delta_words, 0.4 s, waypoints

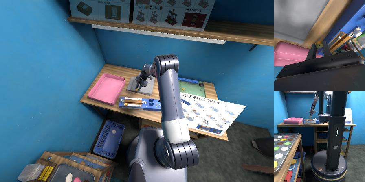R 8 713 506, -36 90 -25, 58 1 -81, 23. Base. Head 14 56. Camera 1605, 0 83 56, 100 0 0

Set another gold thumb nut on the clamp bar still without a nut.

R left 73 up 1 near 54 ccw 31 close 23 B500500500
